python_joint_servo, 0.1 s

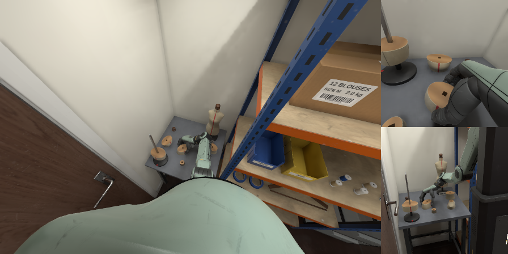R joints -11 24 50 47 -71 -55, 543 266 31, -39 23 -89, 51 86 0, 69, tips 20 11 149, 27 98 150, 5 100 150, -16 94 145. Torso joints 723. Base. Head 21 52. Camera 100 27 975, 57 22 -79, 36 -93 0
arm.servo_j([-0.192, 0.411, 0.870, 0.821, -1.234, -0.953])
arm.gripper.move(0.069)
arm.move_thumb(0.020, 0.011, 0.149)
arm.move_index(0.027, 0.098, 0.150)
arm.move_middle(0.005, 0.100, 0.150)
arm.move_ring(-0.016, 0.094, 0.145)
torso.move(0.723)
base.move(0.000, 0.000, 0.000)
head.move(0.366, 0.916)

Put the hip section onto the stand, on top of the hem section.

arm.servo_j([-0.193, 0.406, 0.889, 0.817, -1.244, -0.941])
arm.gripper.move(0.054)
arm.move_thumb(0.022, 0.048, 0.143)
arm.move_index(0.027, 0.076, 0.147)
arm.move_middle(0.006, 0.086, 0.148)
arm.move_ring(-0.016, 0.090, 0.145)
